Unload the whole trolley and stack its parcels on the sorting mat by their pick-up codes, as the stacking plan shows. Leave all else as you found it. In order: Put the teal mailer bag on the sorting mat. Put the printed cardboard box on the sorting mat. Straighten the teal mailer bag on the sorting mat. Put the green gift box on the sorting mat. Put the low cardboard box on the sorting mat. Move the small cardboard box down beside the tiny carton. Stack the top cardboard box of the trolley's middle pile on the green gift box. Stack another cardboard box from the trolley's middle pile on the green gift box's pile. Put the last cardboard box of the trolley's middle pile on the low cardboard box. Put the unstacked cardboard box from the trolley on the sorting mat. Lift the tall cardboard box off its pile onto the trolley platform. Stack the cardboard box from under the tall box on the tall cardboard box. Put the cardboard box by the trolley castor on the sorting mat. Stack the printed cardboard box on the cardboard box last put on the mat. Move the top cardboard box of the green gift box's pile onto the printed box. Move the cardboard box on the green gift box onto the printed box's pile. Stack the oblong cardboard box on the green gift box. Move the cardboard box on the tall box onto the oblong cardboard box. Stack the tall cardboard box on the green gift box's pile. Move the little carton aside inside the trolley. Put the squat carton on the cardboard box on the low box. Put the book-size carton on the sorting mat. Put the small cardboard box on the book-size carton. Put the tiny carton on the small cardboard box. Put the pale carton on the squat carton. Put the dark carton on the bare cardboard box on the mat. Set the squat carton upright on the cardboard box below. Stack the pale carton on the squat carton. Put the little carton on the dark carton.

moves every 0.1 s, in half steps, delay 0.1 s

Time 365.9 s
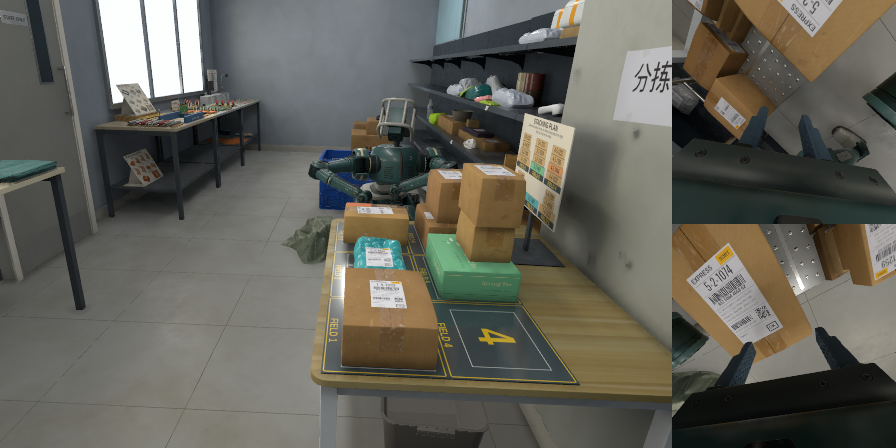C520 R535705766497600501471500404084e476626805 L589704798519596479455528585044e647622803

hold
B500500501
B501501508
B502503521
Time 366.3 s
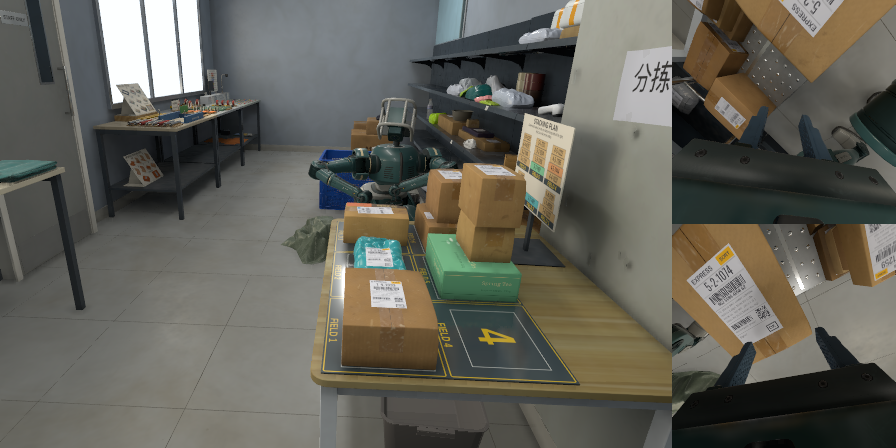C520 R536705765497600501472500404084e477626804 L590704798519596479454528584044e648622803

B504506535
B505508549
B506510559
B506511566
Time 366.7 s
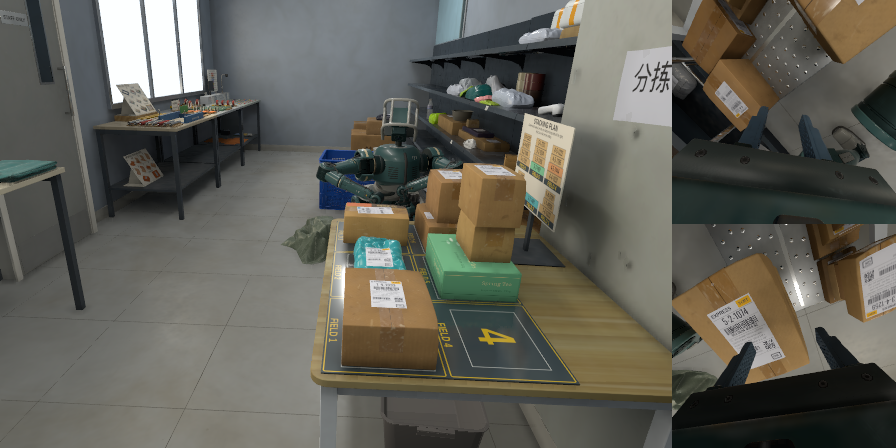C520 R556705758497600501486500401084e493626788 L605704798522596482443528577044e662622811

B507512571
B507512572
B506511570
B506510564
